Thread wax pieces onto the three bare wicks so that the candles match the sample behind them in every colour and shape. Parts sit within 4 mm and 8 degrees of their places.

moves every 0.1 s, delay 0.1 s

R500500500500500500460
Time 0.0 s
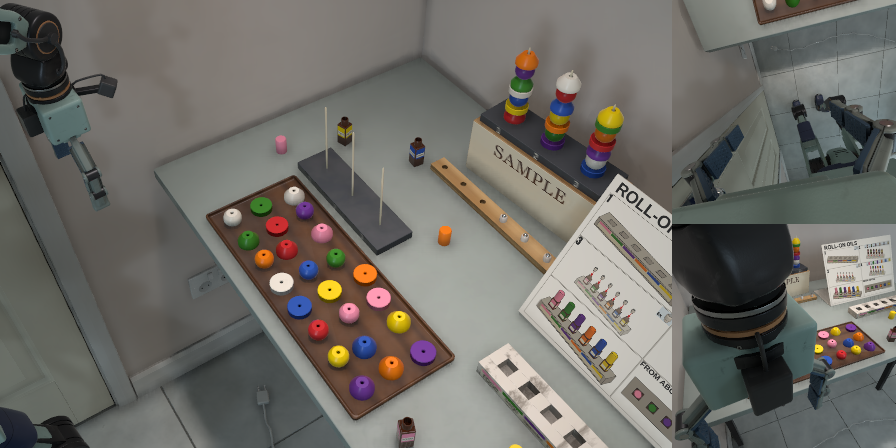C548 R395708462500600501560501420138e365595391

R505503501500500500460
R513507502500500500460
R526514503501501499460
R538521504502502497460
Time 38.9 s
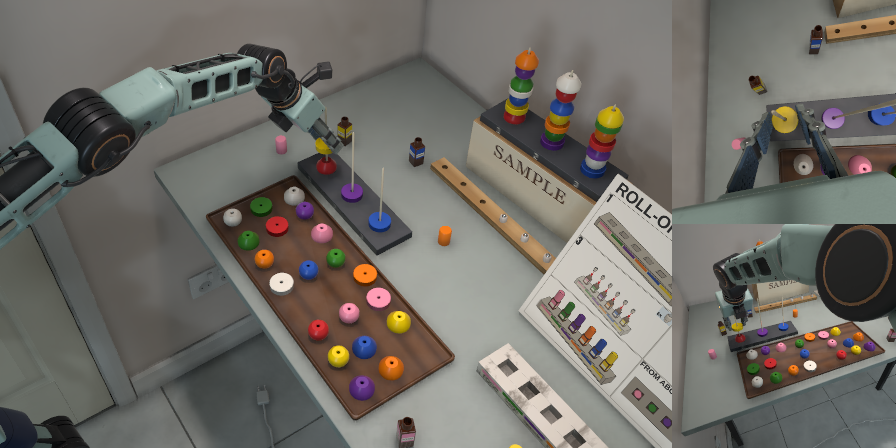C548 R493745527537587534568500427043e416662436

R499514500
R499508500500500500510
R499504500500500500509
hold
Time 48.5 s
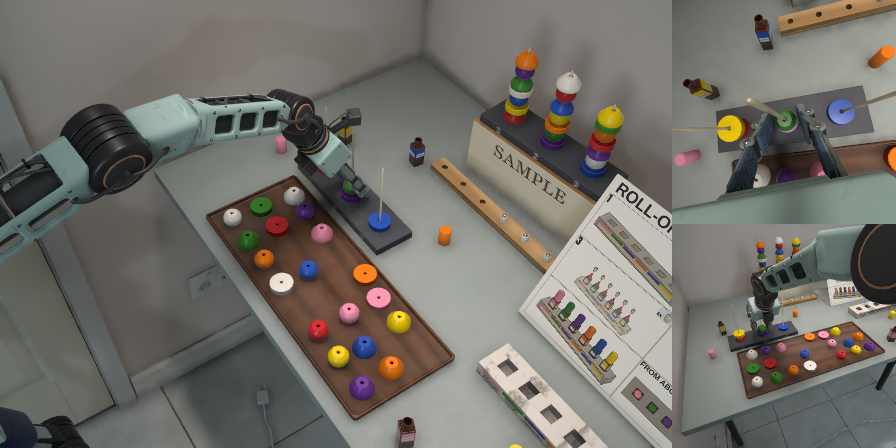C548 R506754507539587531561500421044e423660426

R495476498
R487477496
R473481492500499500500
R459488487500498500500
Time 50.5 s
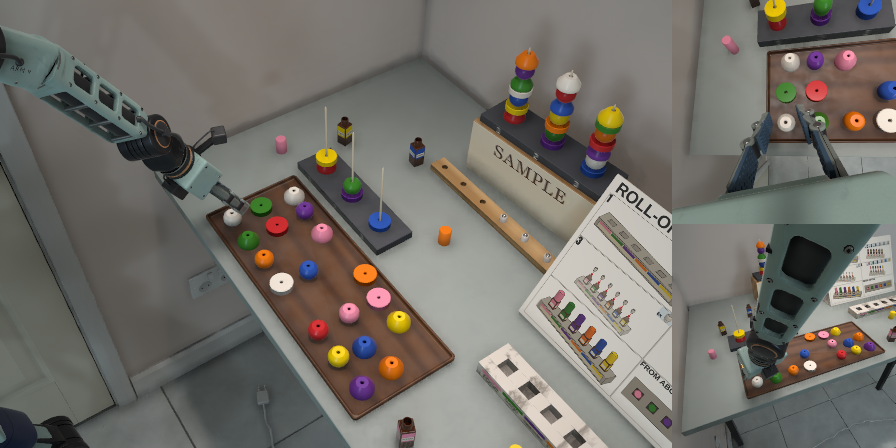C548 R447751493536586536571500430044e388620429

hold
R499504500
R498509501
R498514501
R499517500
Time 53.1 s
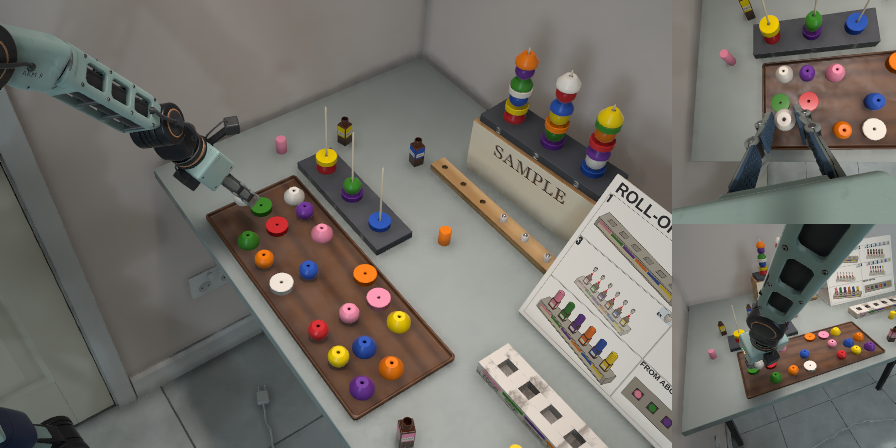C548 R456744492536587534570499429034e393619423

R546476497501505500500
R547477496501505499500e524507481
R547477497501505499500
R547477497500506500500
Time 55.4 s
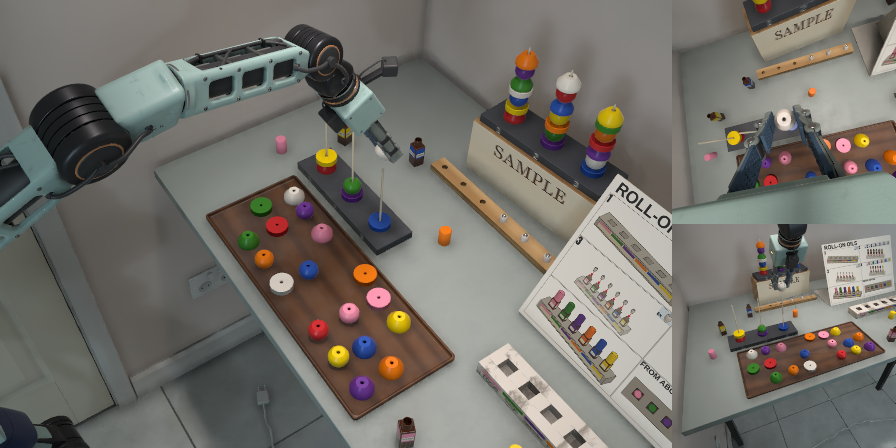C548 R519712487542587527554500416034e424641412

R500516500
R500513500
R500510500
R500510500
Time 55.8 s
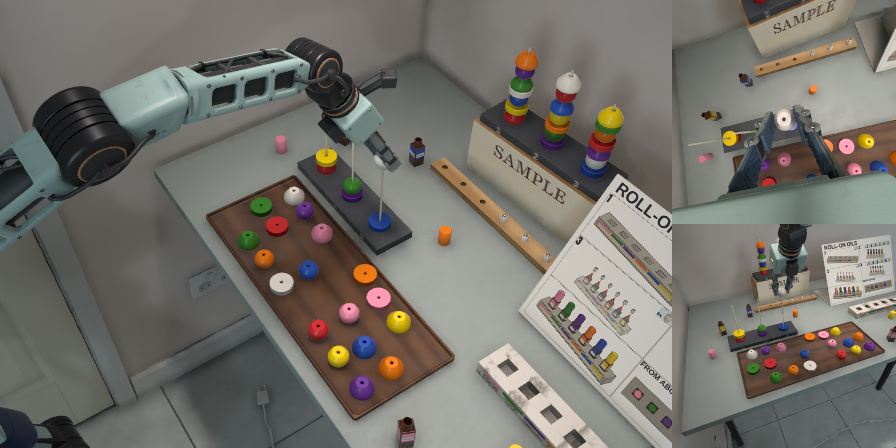C548 R519718487542587527554500416034e424642412

R500518500
R500529500
R499540500
R499546500
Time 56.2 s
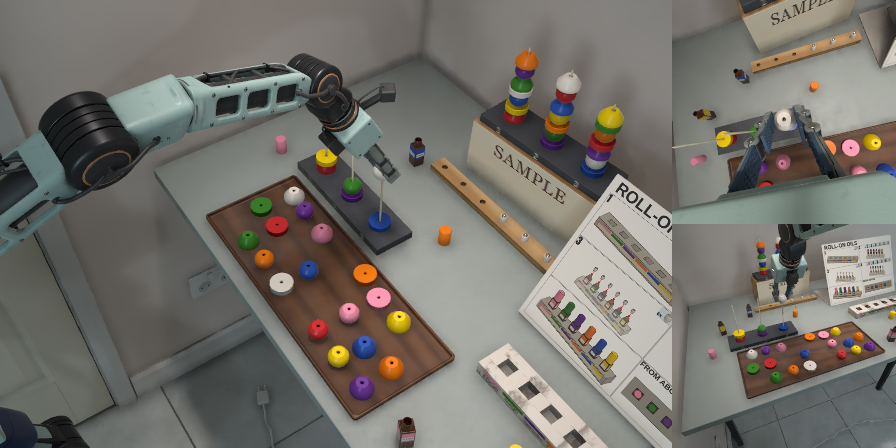C548 R519726487542587527554500416034e425645413

R500545500
R500539500
R499532500
R499524500
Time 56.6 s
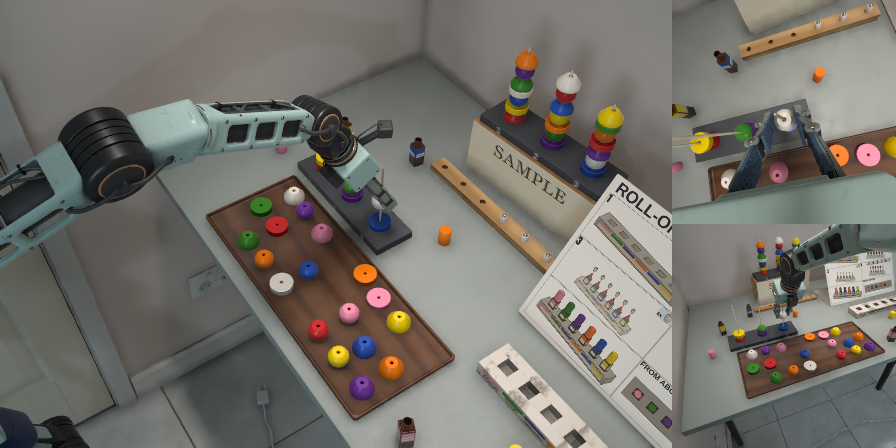C548 R519746487542587527554500416034e428653415

R499516500
R500509500500500500511
R500504500
hold
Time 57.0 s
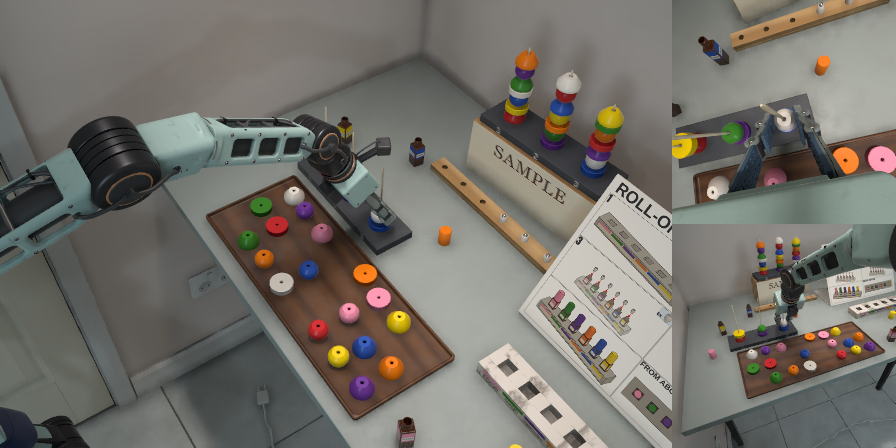C548 R519753487542587527554500416034e429657416

hold
hold
hold
R500492500
R500483499
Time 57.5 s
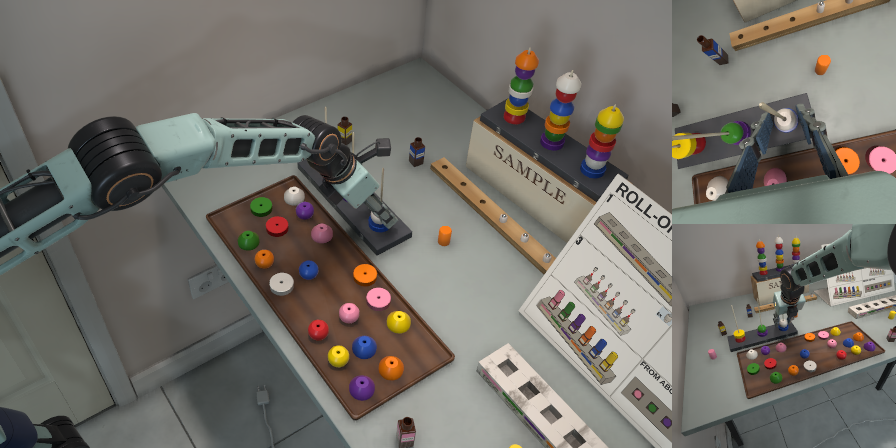C548 R519754487542587527554500416044e429657416

R497476496
R491475493
R480481484e492465484
R470489476e487459481
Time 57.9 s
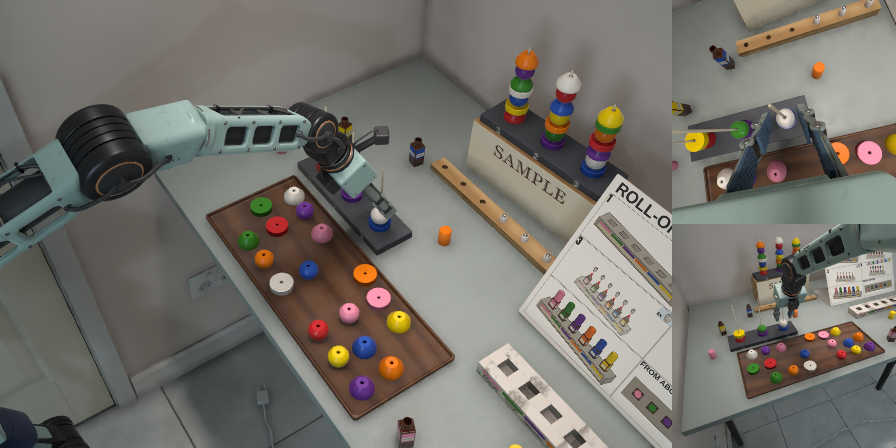C548 R517745486542586527554500416044e427649414

R464497470e483459484
R461503469e481463488
R462509469e481470492
R464513471e482478496
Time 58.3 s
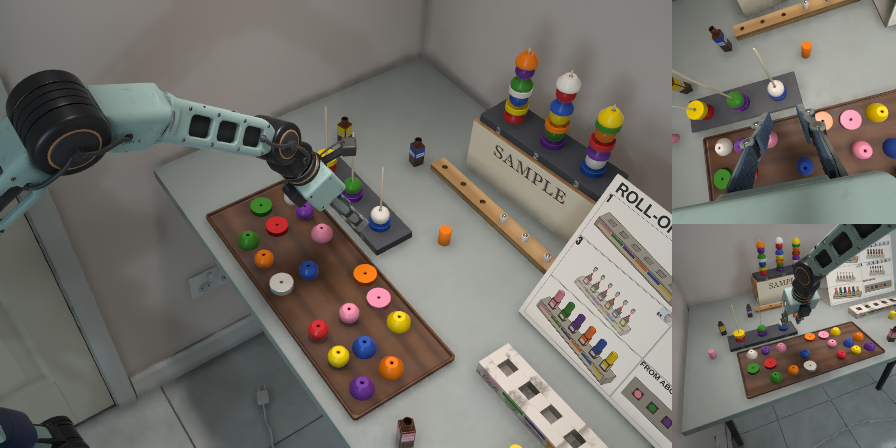C548 R502742474543586527554500416044e419631407

R470514476e486485500
R476513481e490491503
R483512487e493495504
R488510491e496498503
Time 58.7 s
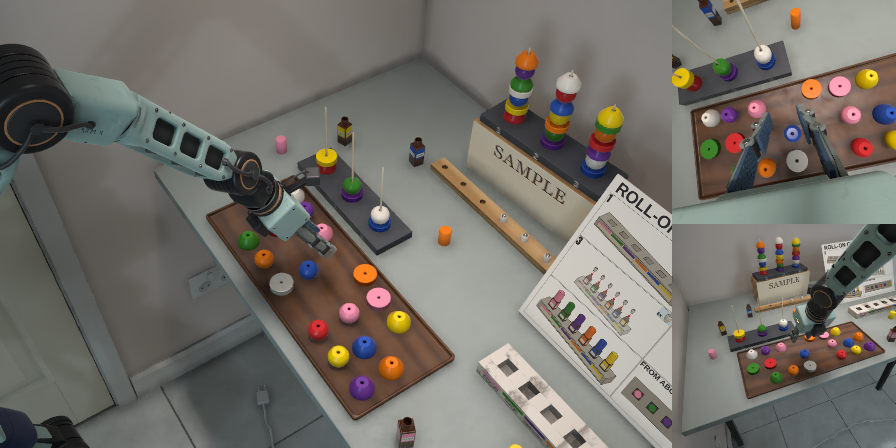C548 R489748463543586527554500416044e412623407

R492506494500500501500e497499502
R495504496
R497502498
hold
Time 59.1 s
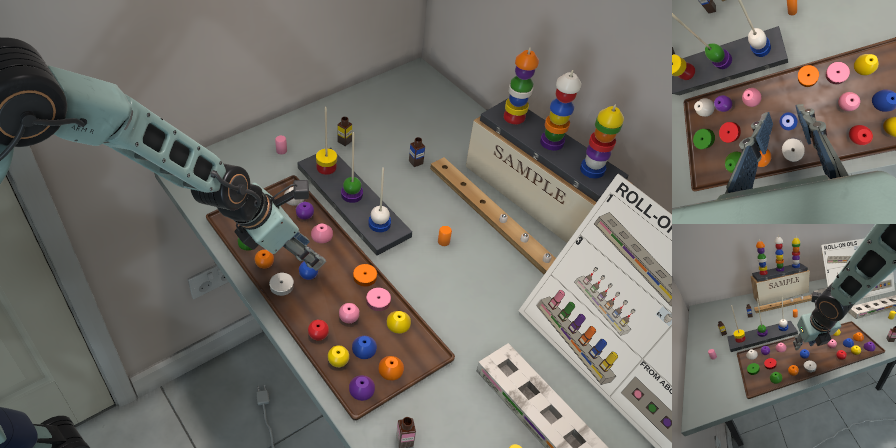C548 R485751460542586527554500416044e411623409

hold
hold
hold
R501504500
R502508499
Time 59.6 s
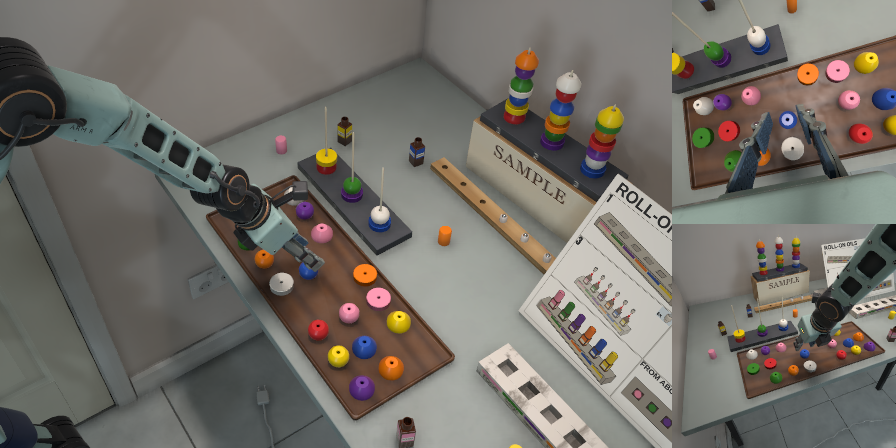C548 R485751460542587527554500416044e411623409

R502513499
R501516500
R500515501
R500512500
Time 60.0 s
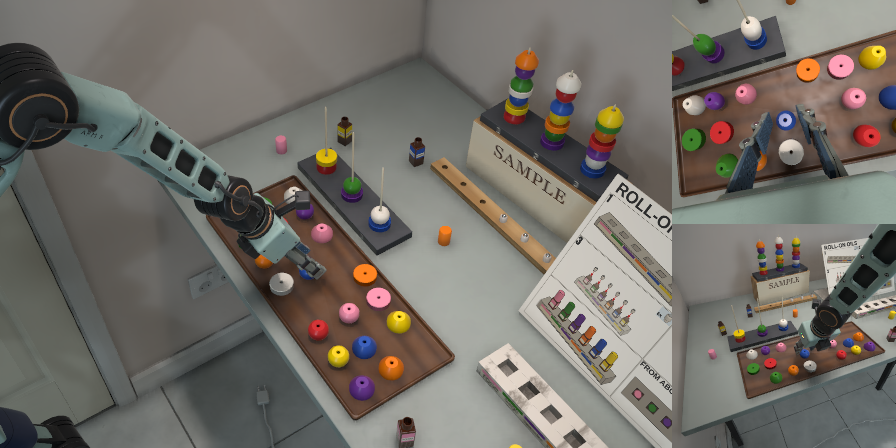C548 R485758460542587527554500416044e413627412

R500508500
R500505500
hold
hold
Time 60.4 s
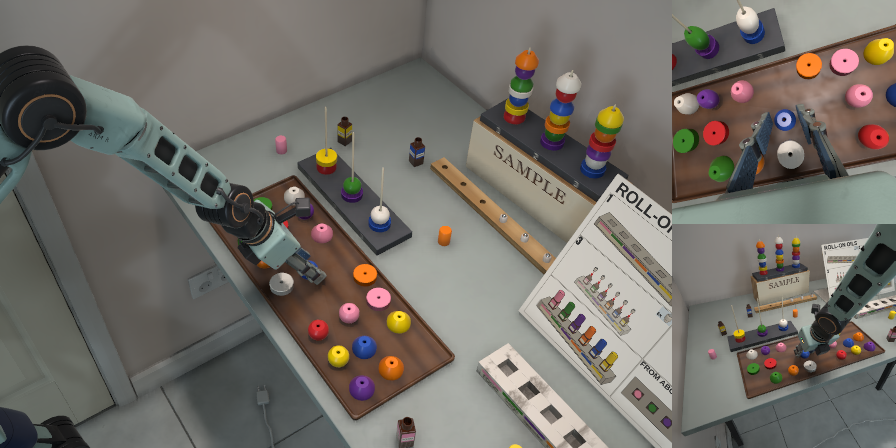C548 R485761460542587527554500416044e413628413

R500500500500500500486
hold
hold
hold
hold
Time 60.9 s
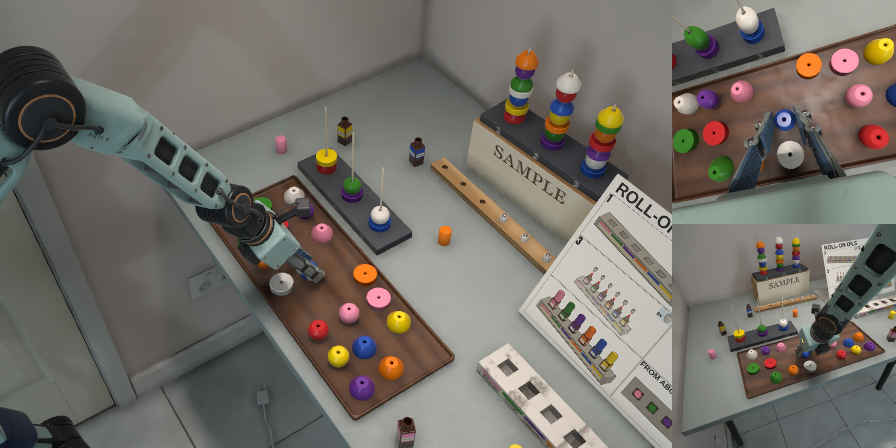C548 R485761460542587527554500416034e413628413

hold
R500498500
R500491500
R500483500
R500476503
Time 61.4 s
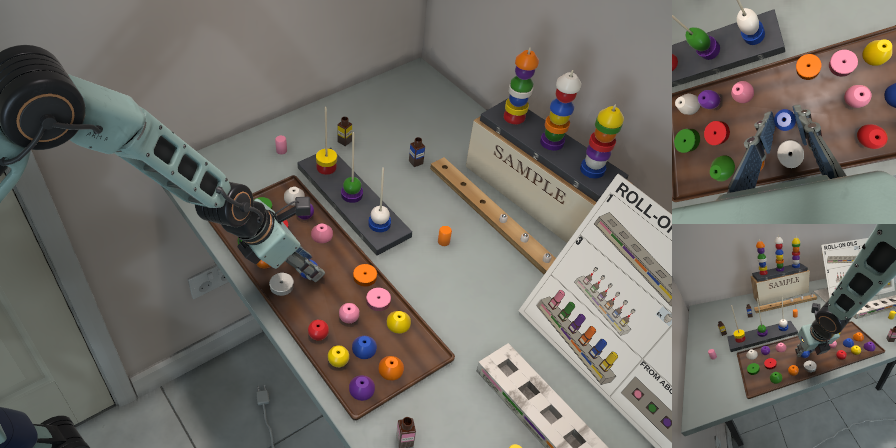C548 R485758460542587527554500416034e412626411

R501472508
R503469520500499500500
R504469533500498500500
R505472540499497500500
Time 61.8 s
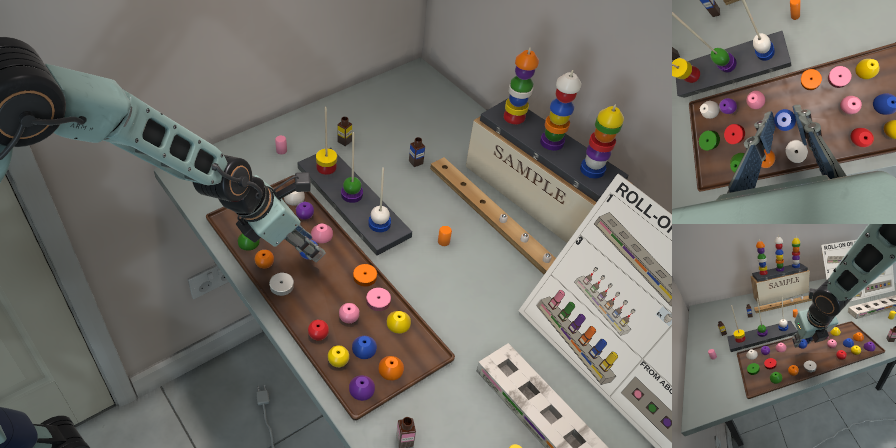C548 R486747464542586528555500416034e410622408

R506473543500497500500
R505475543501496500500
R505475544501495499500
R505476544501495499500
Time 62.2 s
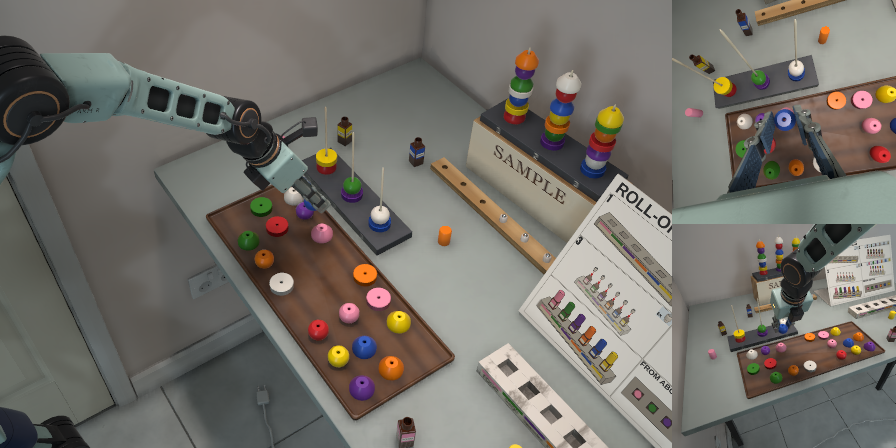C548 R488734482540587529559500419034e411623410

R505476545500495500500
R506476545500495500500
R506476544501496499500
R505476544501497499500
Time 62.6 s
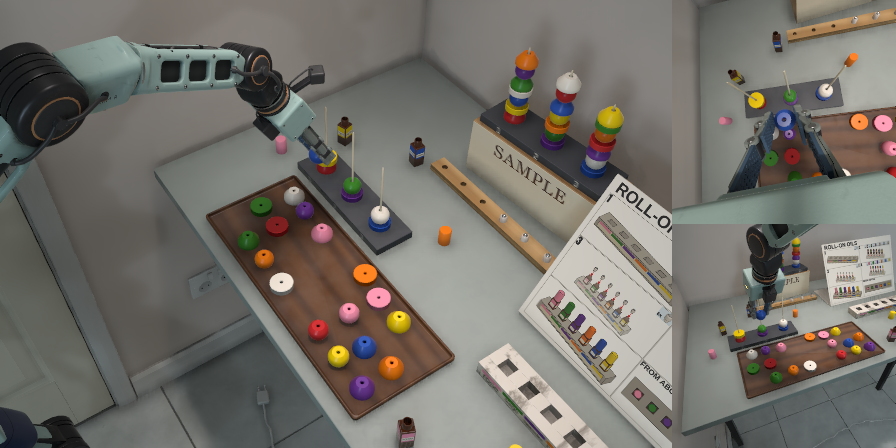C548 R490724502537587532565500424034e413630416

R504478541501497499500
R504481535
R504484528
R503488520
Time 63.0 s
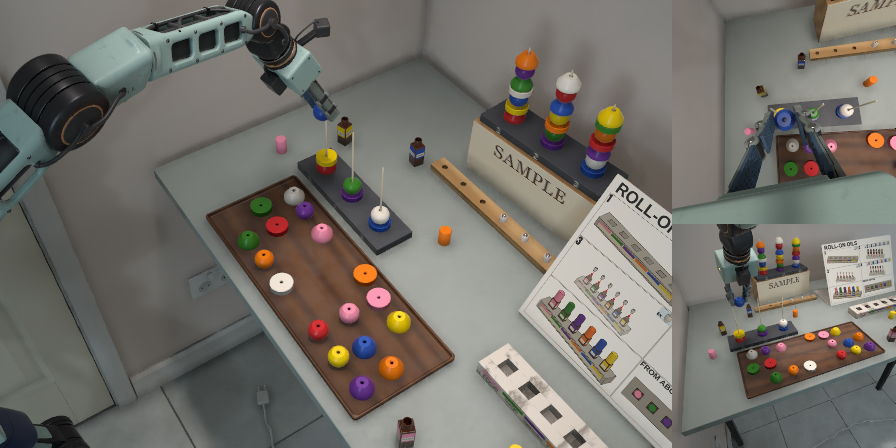C548 R492714519536587534568500427034e414641427

R502492515
R502495510
R501496506
R501497504
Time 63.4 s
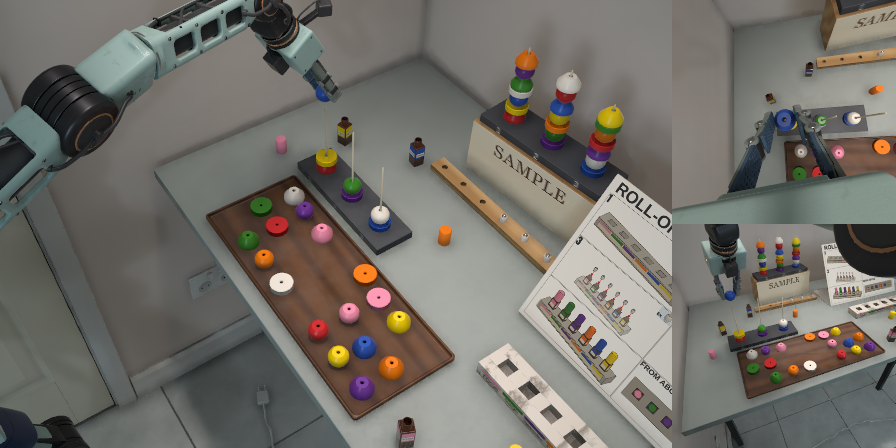C548 R493710526536587534568500427034e413650433

hold
hold
hold
R500499500499500500500
